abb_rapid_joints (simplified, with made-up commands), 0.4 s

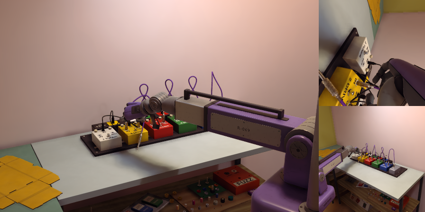R joints -1 90 115 -7 -29 -54, 829 -23 116, 53 -57 -63, 74 67 3, 10, tips 17 27 104, 17 68 106, 6 36 87, -8 31 78, -18 32 71. Torso joints 571. Base. Camera -370 1192 797, 61 -71 -34, -76 -65 -2
MoveAbsJ [-0.8,90.0,115.1,-7.3,-29.3,-54.5], v10, fine, tool0;
g_MoveTo 9.6;
Set_thumb [17.2,27.5,104.3];
Set_index [17.4,68.1,105.5];
Set_middle [6.2,36.1,86.7];
Set_ring [-8.3,31.5,78.4];
Set_little [-18.4,32.1,70.6];
Set_torso [571.2];
Set_base [0.0,0.0,0.0];

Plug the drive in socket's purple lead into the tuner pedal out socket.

MoveAbsJ [7.1,87.8,98.0,40.3,-32.6,-95.1], v500, fine, tool0;
g_MoveTo 9.7;
Set_thumb [17.5,26.8,104.0];
Set_index [17.0,68.6,105.4];
Set_middle [6.2,35.9,86.5];
Set_ring [-8.3,31.4,78.2];
Set_little [-17.6,32.4,70.3];
Set_base [-0.1,0.1,0.0];
